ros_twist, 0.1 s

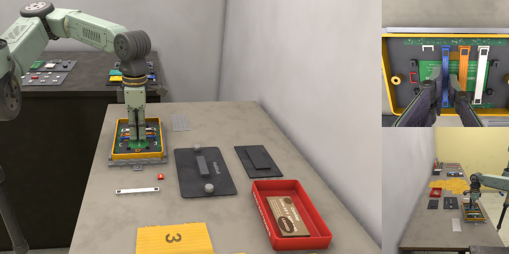R 536 109 46, 0 0 -100, 0 100 0, 8. Base. Camera 566 -630 459, 14 87 -47, 99 -14 3

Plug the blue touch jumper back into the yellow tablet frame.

twist: {linear: {x: 0.000, y: 0.000, z: -0.012}, angular: {x: 0.00, y: 0.00, z: 0.00}}
gripper: {position: 0.000}
cmd_vel: {linear: {x: 0.000, y: 0.000}, angular: {z: 0.00}}
